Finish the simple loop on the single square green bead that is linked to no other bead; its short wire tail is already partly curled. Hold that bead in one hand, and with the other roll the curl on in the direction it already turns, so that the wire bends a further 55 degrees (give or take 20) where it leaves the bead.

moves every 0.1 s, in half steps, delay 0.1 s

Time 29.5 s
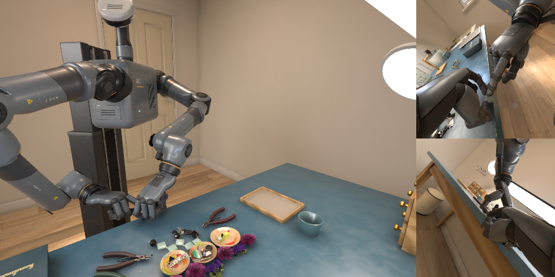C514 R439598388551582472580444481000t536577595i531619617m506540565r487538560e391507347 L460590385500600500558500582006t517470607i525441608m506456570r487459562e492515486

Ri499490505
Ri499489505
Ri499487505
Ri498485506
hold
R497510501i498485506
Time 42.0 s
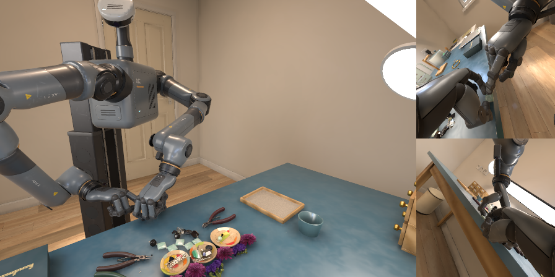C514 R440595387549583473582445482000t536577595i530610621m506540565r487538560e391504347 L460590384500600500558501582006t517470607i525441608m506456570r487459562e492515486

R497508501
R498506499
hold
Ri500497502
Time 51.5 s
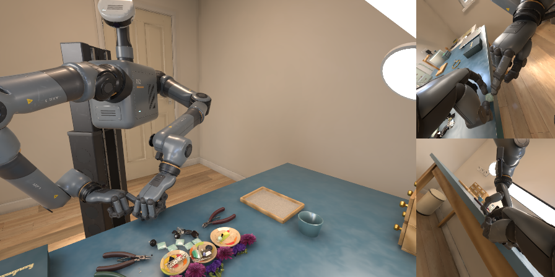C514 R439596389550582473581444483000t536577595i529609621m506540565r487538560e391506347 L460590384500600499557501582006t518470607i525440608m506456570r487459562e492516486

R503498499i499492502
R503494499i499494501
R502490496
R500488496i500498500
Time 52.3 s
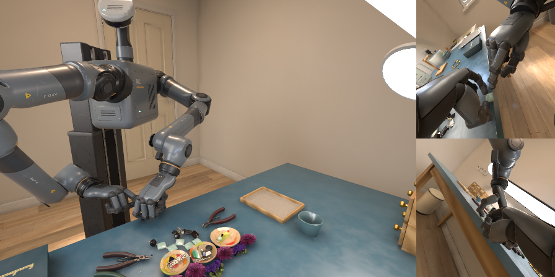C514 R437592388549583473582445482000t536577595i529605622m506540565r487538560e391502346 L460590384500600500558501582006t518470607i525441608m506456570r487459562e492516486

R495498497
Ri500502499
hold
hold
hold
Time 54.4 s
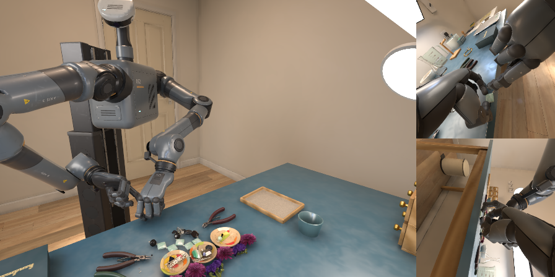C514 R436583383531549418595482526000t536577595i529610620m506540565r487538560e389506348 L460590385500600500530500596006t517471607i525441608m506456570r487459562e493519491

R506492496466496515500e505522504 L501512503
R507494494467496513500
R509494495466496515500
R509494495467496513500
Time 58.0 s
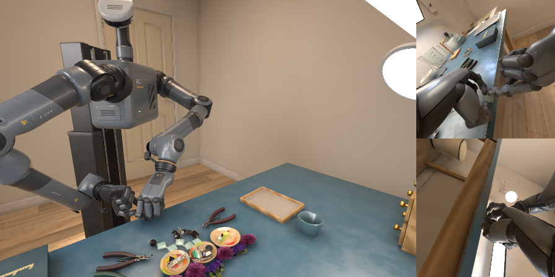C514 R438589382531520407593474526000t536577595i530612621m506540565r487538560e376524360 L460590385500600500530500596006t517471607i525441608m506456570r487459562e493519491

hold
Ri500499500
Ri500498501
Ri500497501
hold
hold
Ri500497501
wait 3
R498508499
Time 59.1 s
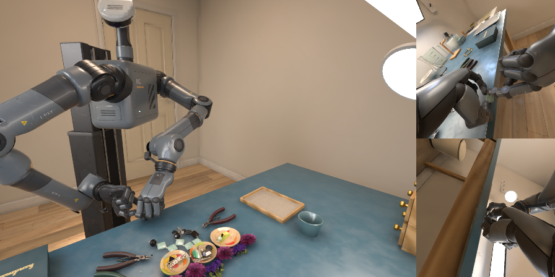C514 R438589382531520407593474526000t536577595i530611620m506540565r487538560e376524360 L460590385500600500530500596006t517471607i525441608m506456570r487459562e493519491

R498510499i500497501
hold
hold
hold
Ri500496502
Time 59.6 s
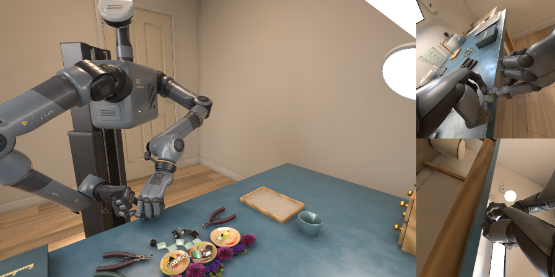C514 R438589382532520407593473526000t536577595i530611620m506540565r487538560e376525361 L460590385500600500530500596006t517471607i525441608m506456570r487459562e493519491

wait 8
R499506497i500497501
R501502498
R501498498
R501494498i500496501
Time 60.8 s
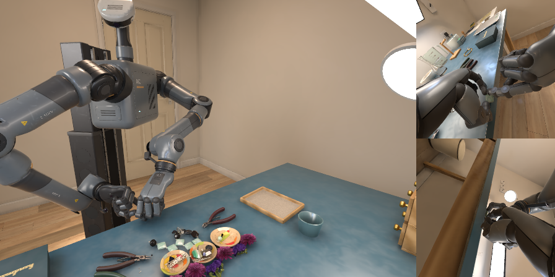C514 R438589382532520407593473526000t536577595i530610621m506540565r487538560e376524360 L460590385500600500530500596006t517471607i525441608m506456570r487459562e493519491

R501490498
R500486500i500498500
R496484498i500502499
R492486498i500503499e488486503
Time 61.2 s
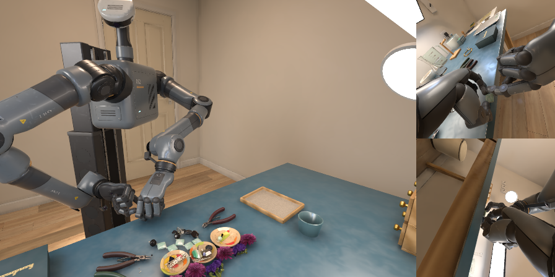C514 R438587382531521407593475526000t536577595i529606622m506540565r487538560e376523359 L460590385500600500530500596006t517471607i525441608m506456570r487459562e493519491

R486494498502504492500i500503499e474494514
R480500495505508485500e467502524
R478500490508510477500e465504528
R477498483510512474500e467502529
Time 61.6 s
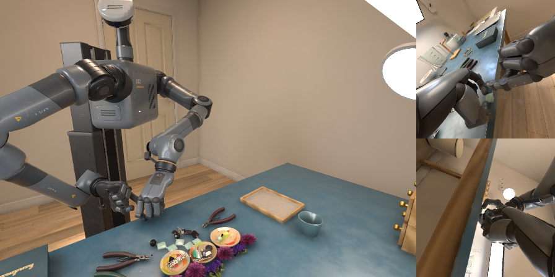C514 R435585382530521407593470523000t536577595i529610620m506540565r487538560e372521362 L460590385500600500530500596006t517471607i525441608m506456570r487459562e493519491

R481492474509514471500e470500526
R487488467509516471500e482498516
R494484462511516472500e490496507 Lt501495498i500503500
R501480461511514472500e488492507
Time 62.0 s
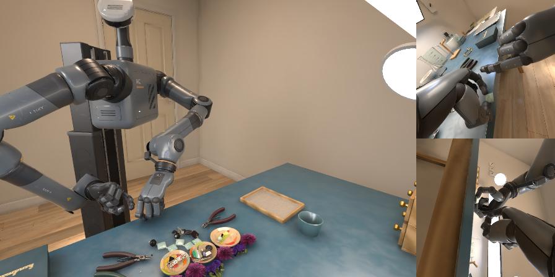C514 R431583377525522406586450511000t536577595i530610620m506540565r487538560e366521367 L460590385500600500530500596006t517471607i525441608m506456570r487459562e493519491

R509476458509514471500e483492512
R511476457509516471500e486496511
R518478458511516472500e488500512
R523478460511514472500e487506518
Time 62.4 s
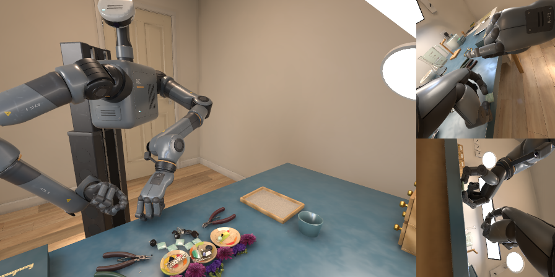C514 R432579368519525405573432497000t536577595i530610620m506540565r487538560e363519368 L460590385500600500530501596006t517470607i525441608m506456570r487459562e493519491

R529480463510514469500e492514518
R532484469509514471500e493524523
R538488476509514471500e495536533
R539492483511514472500e503542532
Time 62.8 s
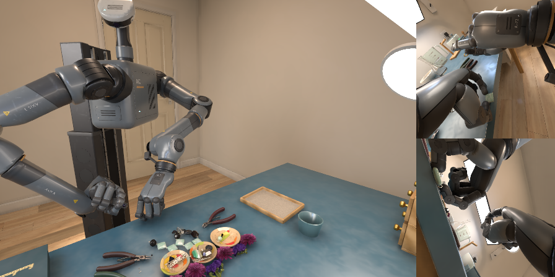C514 R439574359515529406554417483000t536577595i530610620m506540565r487538560e361524374 L460591385500600500530500596006t517470607i525441608m506456570r487459562e493519491

R535498492508510477500e507540528
R528500498505508485500e506534525
R513502500504504491500e502520514
hold
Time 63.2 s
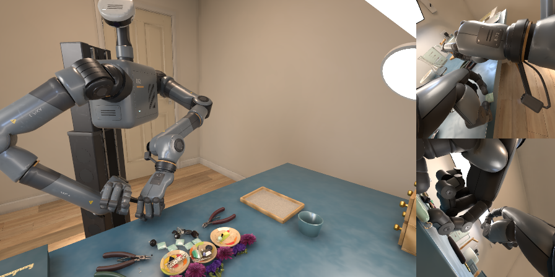C514 R445573358512532406539411474000t536577595i530610620m506540565r487538560e362531379 L460591385500600500530501596006t517470607i525441608m506456570r487459562e493519491

R501500498
R501500498
hold
hold
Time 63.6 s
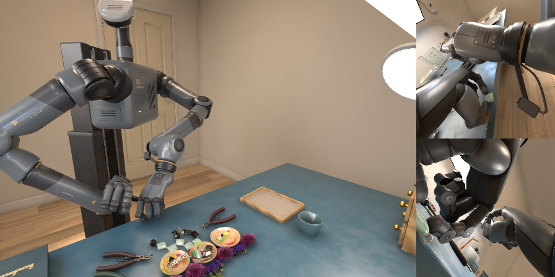C514 R445573358513533406538411474000t536577595i530610620m506540565r487538560e362531379 L460591385500600500530501596006t517470607i525441608m506456570r487459562e493519491

R491500500497498507500
R479500501494494513500
R469504505492490521500
R462506511490486526500
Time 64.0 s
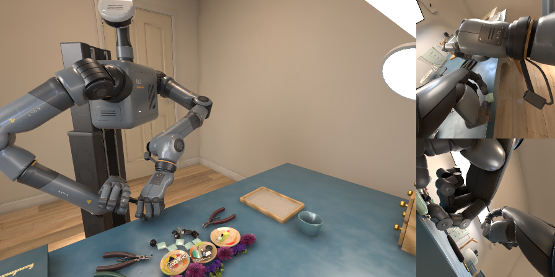C514 R441574358513531406547414479000t536577595i530610620m506540565r487538560e360526377 L460591385500600500530501596006t517470607i525441608m506456570r487459562e493519491

R462512520491486529500
R466516526491486529500
R471520533489486528500
R474522536488486530500
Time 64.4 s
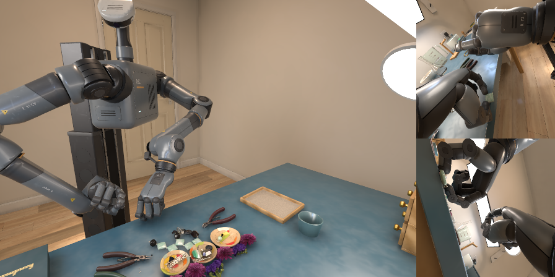C514 R434577364518527405566425491000t536577595i530610620m506540565r487538560e357520375 L460591385500600500530501596006t517470607i525441608m506456570r487459562e493519491

R481524540488486530500
R488526541491486529500
R492524540491486529500
R497522539491486529500
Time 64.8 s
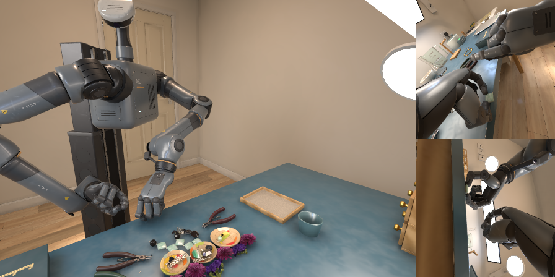C514 R431581372521523405579439503000t536577595i530610620m506540565r487538560e357519376 L460591385500600500530501596006t517470607i525441608m506456570r487459562e493519491

R505520537491486529500
R511516534491484529500
R517510526491484529500
R522506519491486529500
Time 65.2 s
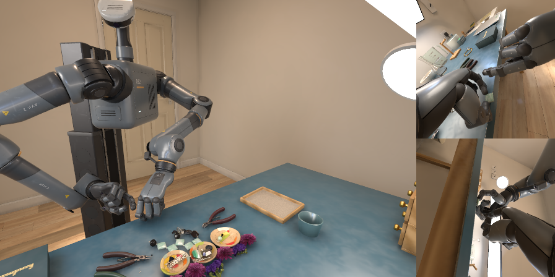C514 R432585380527521406590459517000t536577595i530610620m506540565r487538560e357519375 L460591385500600500530501596006t517470607i525441608m506456570r487459562e493519491

R524502511492488523500
R520502505494490517500
R512506499497494512500
R505510498
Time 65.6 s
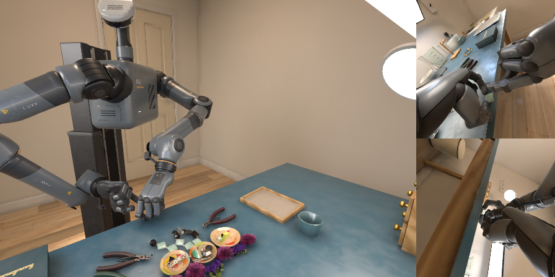C514 R436585382531520407593475526000t536577595i530610620m506540565r487538560e358518373 L460591385500600500530501596006t517470607i525441608m506456570r487459562e493519491

R503512499
R503510499
hold
hold
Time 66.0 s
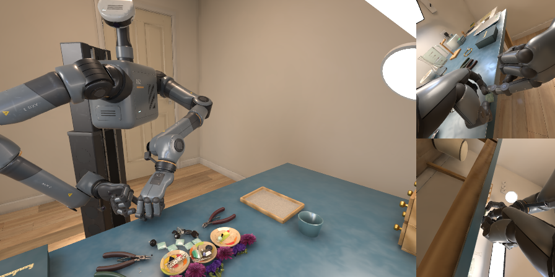C514 R437587382531520407593476526000t536577595i530610620m506540565r487538560e359519373 L460591385500600500530501596006t517470607i525441608m506456570r487459562e493519491

hold
R502504496
R503508495
R504508497
R503508499
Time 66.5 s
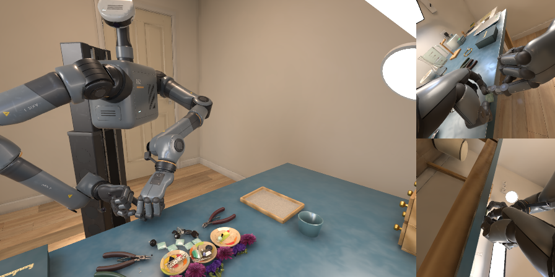C514 R437588381531520407593476526000t536577595i530610620m506540565r487538560e359519373 L460591385500600500530501596006t517470607i525441608m506456570r487459562e493519491

hold
hold
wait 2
R496504498i500500501
R496508498
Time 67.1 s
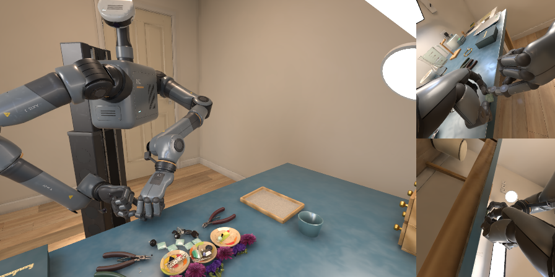C514 R438589382532520407593475526000t536577595i530610620m506540565r487538560e359520373 L460590385500600500530501596006t517470607i525441608m506456570r487459562e493519491

R498512499
hold
Ri500499500
hold
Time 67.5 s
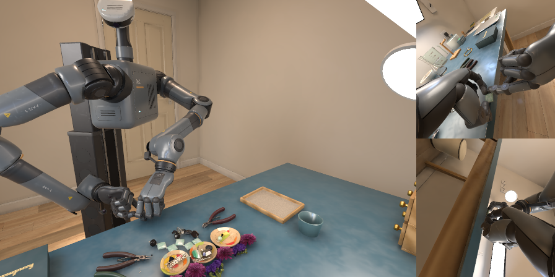C514 R437590381532520407593474526000t536577595i529609622m506540565r487538560e359521374 L460590385500600500530500596005t517470607i525441608m506456570r487459562e493519491

R501506498500500504500
Ri500502499
Ri500503499
Ri500504498
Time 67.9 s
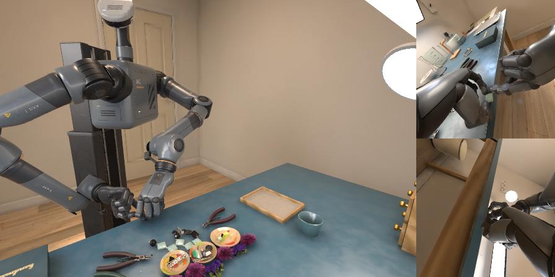C514 R437590381531520407593474526000t536577595i529606622m506540565r487538560e359521374 L460590385500600500530501596005t517470607i525441608m506456570r487459562e493519491

R498498499
R496492500i501505498
R496486500i501506498
R494484499500500500500
R489488499501504494500i500501500
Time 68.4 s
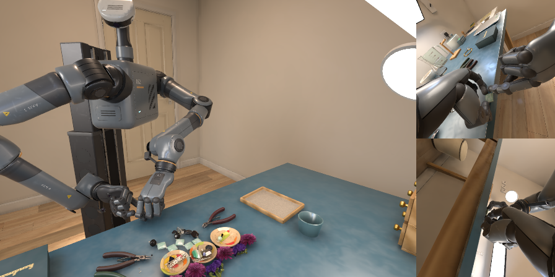C514 R436588382531521407593475526000t536577595i530611620m506540565r487538560e359519373 L460590385500600500530501596005t517470607i525441608m506456570r487459562e493519491

R484494497504508486500i500498501
R480496491508510477500
R482492483510512474500
R486488474509514471500i500499500
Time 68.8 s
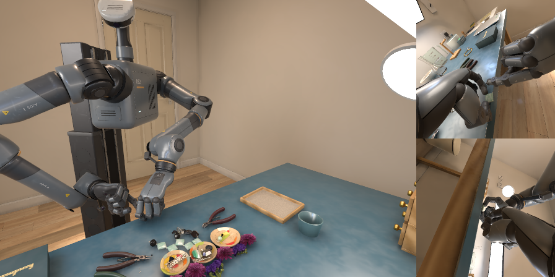C514 R432586380529521407591463519000t536577595i530611621m506540565r487538560e357519375 L460590385500600499530501596006t517470607i525441608m506456570r487459562e493519491

R490484469509516471500
R496480465512516470500
R503476461511514472500
R509476458509514471500
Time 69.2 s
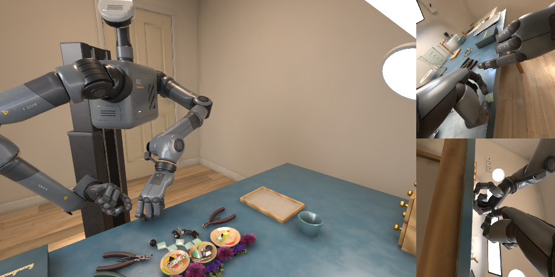C514 R431582373523523406582443506000t536577595i530610621m506540565r487538560e357519375 L460590385500600499530501596005t517470607i525441608m506456570r487459562e493519491

R514476456509516471500
R520476458511516472500
R523476460512514470500
R528480464509514471500
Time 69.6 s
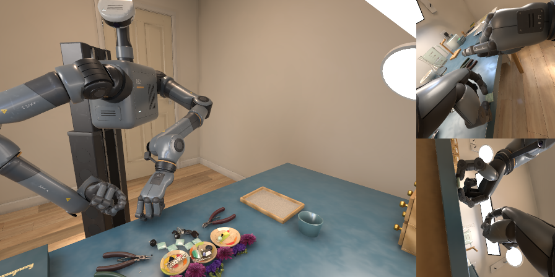C514 R433578365518526405570428494000t536577595i530610621m506540565r487538560e357519375 L460590385500600499530501596006t517470607i525441608m506456570r487459562e493519491

R532484469509514471500
R535488477511514472500
R539492483511514472500
R535498492508512477500
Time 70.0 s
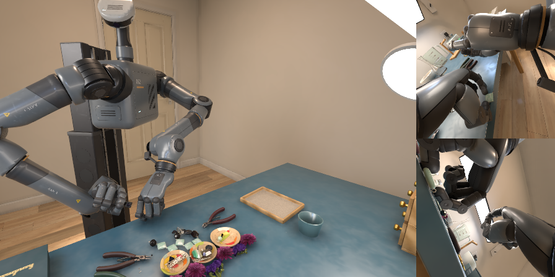C514 R440574359514530406551416481000t536577595i530610621m506540565r487538560e359524377 L460590385500600500530501596006t517470607i525441608m506456570r487459562e493519491

R526500497505508485500
R513502500502504492500e504518515
hold
hold
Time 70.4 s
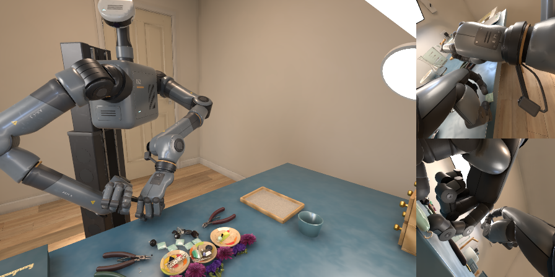C514 R445574358512532406539411474000t536577595i530610621m506540565r487538560e361531380 L460590385500600500530501596006t517470607i525441608m506456570r487459562e493519491

R501500498
hold
hold
R491500500499496506500
R480500500497494512500
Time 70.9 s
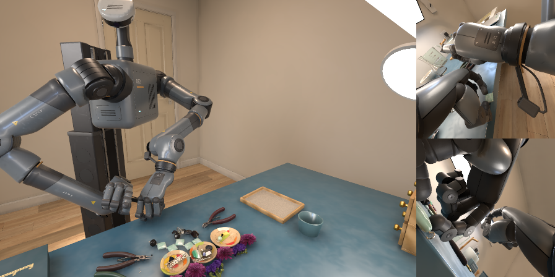C514 R445574358512532406539411475000t536577595i530610621m506540565r487538560e361531381 L460590385500600499530501596006t517470607i525441608m506456570r487459562e493519491

R469502505492490521500
R462506511490486526500
R462512520491486529500
R466516526491486529500
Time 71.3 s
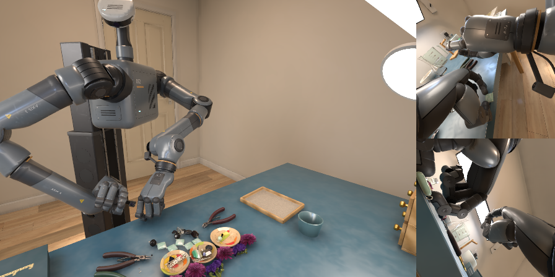C514 R439574359515529406552417482000t536577595i530610621m506540565r487538560e358524378 L460590385500600499530501596006t517470607i525441608m506456570r487459562e493519491

R471520533488486530500
R477524535489486528500
R482526538491486529500
R485526542490486531500
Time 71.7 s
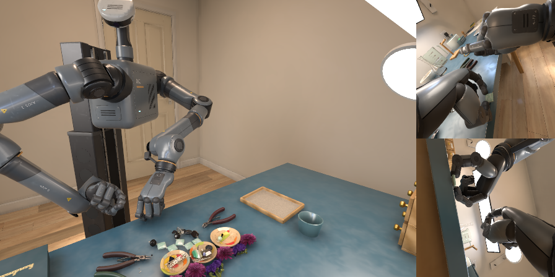C514 R432579367519525405572431496000t536577595i530610621m506540565r487538560e356519377 L460590385500600499530501596006t517470607i525441608m506456570r487459562e493519491

R490526540489486528500
R497524539489486528500
R503522537491486529500
R507520532491486529500
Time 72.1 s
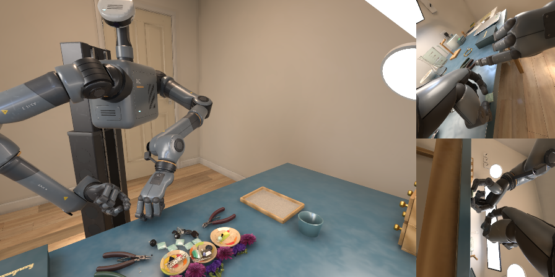C514 R431583375524522405584446508000t536577595i530610621m506540565r487538560e356519377 L460591385500600499530501596006t517470607i525441608m506456570r487459562e493519491

R515516525491484529500
R520512518491486529500e516496475
R522504510493488525500e525496465
R522498504493490519500e521494470
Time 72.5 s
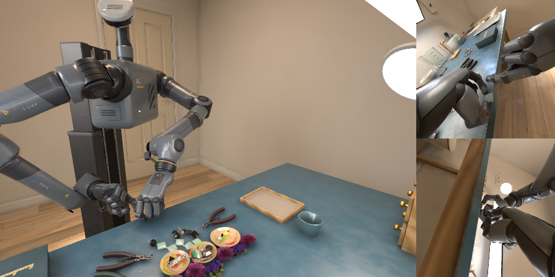C514 R433587381529520406592466521000t536577595i530610621m506540565r487538560e357519375 L460590385500600499530501596006t517470607i525441608m506456570r487459562e493519491

R518500500498494510500
R513506500
R507508499
R503508499
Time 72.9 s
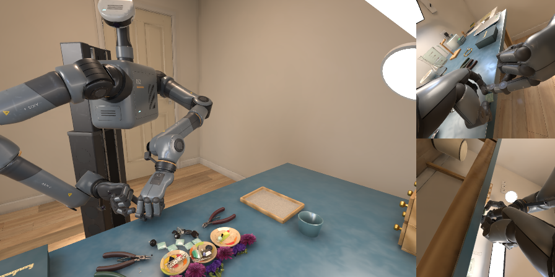C514 R437587382532520407593475526000t536577595i530610621m506540565r487538560e360519371 L460590385500600499530501596006t517470607i525441608m506456570r487459562e493519491

R503504499
hold
hold
hold
R501506498
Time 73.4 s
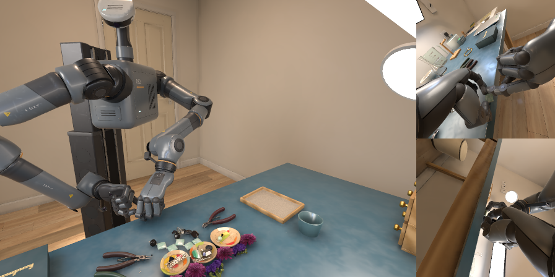C514 R438588382531521407593475526000t536577595i530610621m506540565r487538560e360520371 L460591385500600499530501596006t517470607i525441608m506456570r487459562e493519491

R501512498
R501514498
R501512498
R500514500
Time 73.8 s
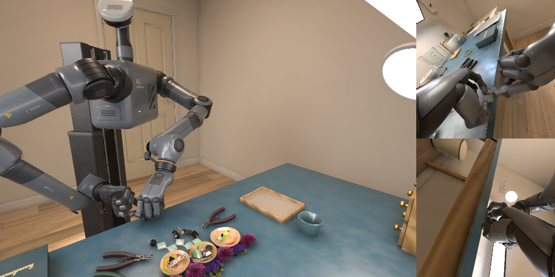C514 R438589382532520407593474526000t536577595i530611620m506540565r487538560e361521372 L460590385500600499530501596005t517470607i525440609m506456570r487459562e493519491

R498516499
hold
Ri500499501
Ri500498501
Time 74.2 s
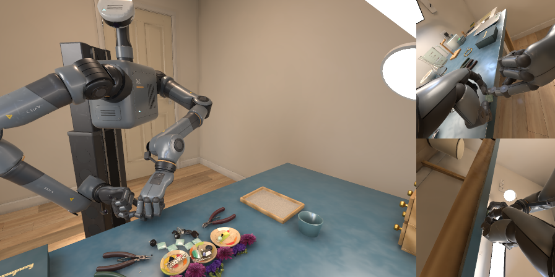C514 R438590382532520407592471526000t536577595i530611620m506540565r487538560e361522372 L460590385500600499530501596005t517470606i525440609m506456570r487459562e493519491

hold
hold
Lt502496500i499505499
R498510499i500498501
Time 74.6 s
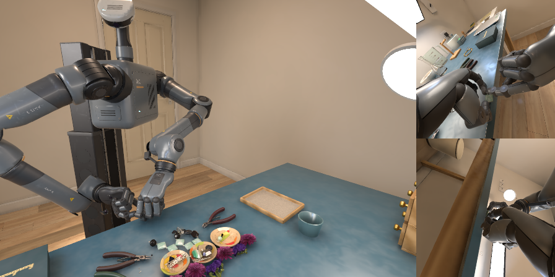C514 R438590382532520407592471526000t536577595i530611620m506540565r487538560e361522372 L460590385500600499530501596005t517470606i525440609m506456570r487459562e493519491

R496510498i500497501
hold
R495510497498500510500 L502512501
hold
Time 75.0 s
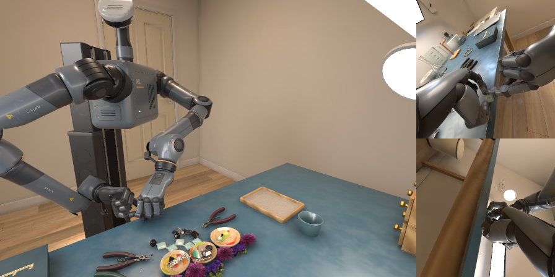C514 R438590381532520407592471526000t536577595i530612620m506540565r487538560e361522372 L460590385500600499530501596005t517470607i525441609m506456570r487459562e493519491

hold
Ri500495501
hold
Ri499494502
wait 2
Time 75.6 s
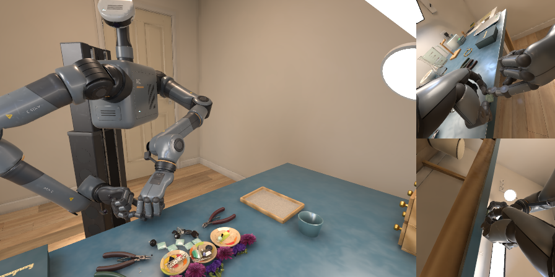C514 R437590381532520407592472525000t536577595i530612619m506540565r487538560e361522372 L460590385500600499530501596005t517470607i525441609m506456570r487459562e493519491

R496510500i499494502
R494510499i499494502
Ri499495502
R495510497
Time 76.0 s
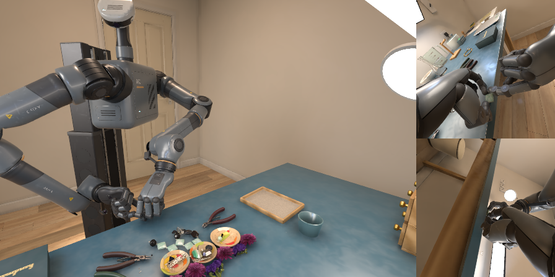C514 R437590381531520407593472525000t536577595i529609620m506540565r487538560e361522372 L460590385500600500530500596006t517470607i525441609m506456570r487459562e493519491

hold
Ri500498501
R498506499i500498501
Ri500499501
Ri500499500
hold
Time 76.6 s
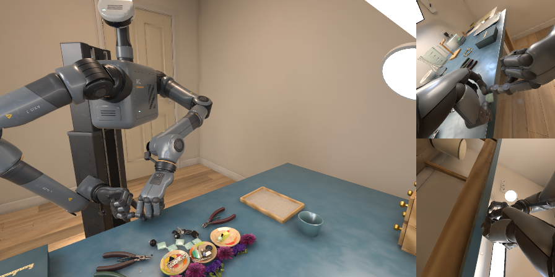C514 R436590381531520407593473526000t536577595i529608622m506540565r487538560e361521372 L460590385500600500530500595006t517471607i525441608m506456570r487459562e493519491

R498504499
R498498499i500501500
R496492500
R494484499
R494482499500500500500i500501499
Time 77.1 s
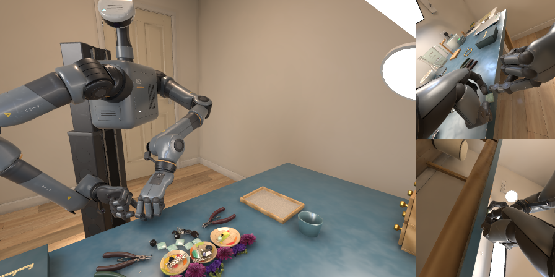C514 R436589381531521407593475526000t536577595i529609621m506540565r487538560e360520372 L460590385500600500530500595006t517471607i525441608m506456570r487459562e493519491

R489488499503504495500
R486496498504508486500
R482496492508510477500
R483492483510512474500
